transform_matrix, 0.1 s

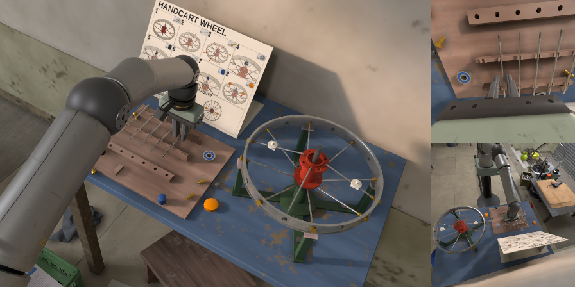R 729 73 35, 0 0 -100, 1 100 0, 14. Camera 37 -334 916, 61 26 -75, 48 -87 9
matrix: -1.000 0.009 -0.001 0.729 0.009 1.000 0.004 0.073 0.001 0.004 -1.000 0.035; gripper: 0.014

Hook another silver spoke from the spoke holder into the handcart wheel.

matrix: -1.000 0.009 0.001 0.729 0.009 1.000 0.005 0.073 -0.001 0.005 -1.000 0.032
